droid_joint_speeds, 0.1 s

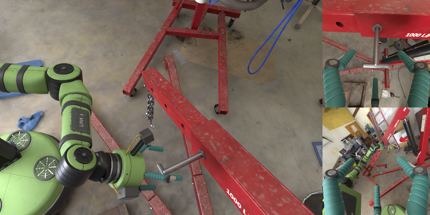R joints 55 34 -1 111 -72 78 -9, 449 -117 1170, 22 97 -7, 97 -23 -9, 102. L joints 74 57 -56 87 26 -95 -48, 607 517 967, 46 67 -58, 68 17 72, 102. Torso joints 592. Camera 668 401 1550, -32 34 -88, 65 76 7

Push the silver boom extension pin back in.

[0.00, 0.00, -0.01, 0.00, -0.01, 0.00, 0.01, 0.00, 0.01, -0.01, 0.00, -0.02, 0.00, 0.01, -0.01, 0.00, 0.000]
